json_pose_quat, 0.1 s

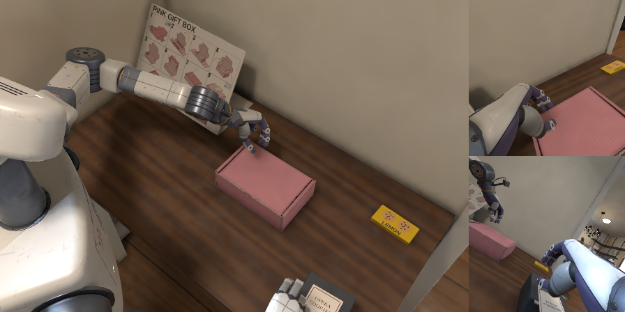R 445 -158 905, 55 45 -70, 61 35 71, 31, tips 14 24 124, 23 70 125, 6 70 125, -10 40 66, -21 39 59. L 562 257 893, 16 -36 -92, -94 -35 -2, 23, tips 15 -28 125, 24 -66 126, 6 -66 126, -10 -40 66, -21 -39 60. Base. Camera 209 -458 1866, 23 57 -79, 92 -38 -1
{"right": {"position": [0.445, -0.158, 0.905], "rotation": [0.145, 0.443, 0.810, 0.357], "gripper": 0.031, "thumb": [0.014, 0.024, 0.124], "index": [0.023, 0.070, 0.125], "middle": [0.006, 0.070, 0.125], "ring": [-0.010, 0.040, 0.066], "little": [-0.021, 0.039, 0.059]}, "left": {"position": [0.562, 0.257, 0.893], "rotation": [0.105, 0.803, -0.562, 0.171], "gripper": 0.023, "thumb": [0.015, -0.028, 0.125], "index": [0.024, -0.066, 0.126], "middle": [0.006, -0.066, 0.126], "ring": [-0.010, -0.040, 0.066], "little": [-0.021, -0.039, 0.060]}, "base": [0.000, 0.000, 0.000]}

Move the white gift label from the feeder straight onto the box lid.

{"right": {"position": [0.437, -0.212, 0.899], "rotation": [0.186, 0.432, 0.798, 0.375], "thumb": [0.015, 0.024, 0.124], "index": [0.023, 0.069, 0.125]}, "left": {"position": [0.551, 0.260, 0.892], "rotation": [0.107, 0.835, -0.509, 0.179], "index": [0.024, -0.065, 0.126], "middle": [0.006, -0.066, 0.125]}}
